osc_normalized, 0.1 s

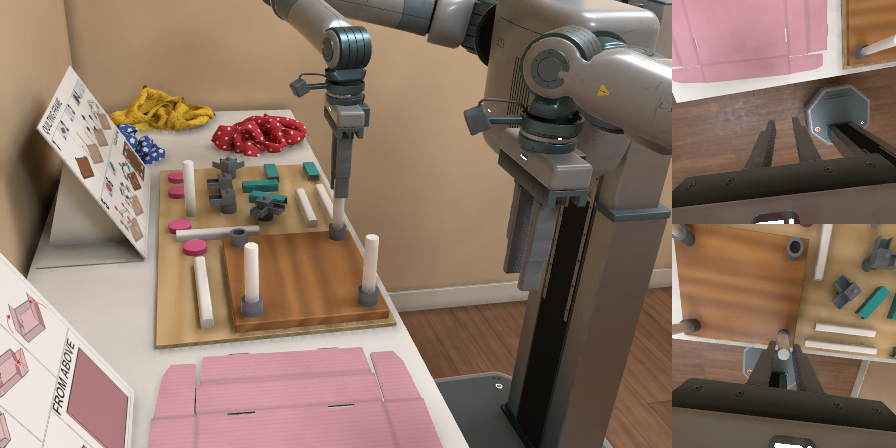R 430 -33 133, 1 0 -100, -3 -100 0, 31. L 313 449 221, 0 0 -100, -2 -100 0, 31. Base. Camera 714 1100 640, -21 -87 -45, -97 22 4

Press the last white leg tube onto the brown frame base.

[0.072, -0.045, 0.118, -0.001, 0.000, -0.055, 0.52, 0.000, 0.000, 0.000, 0.000, 0.000, 0.000, 0.52, 0.000, 0.000, 0.000]
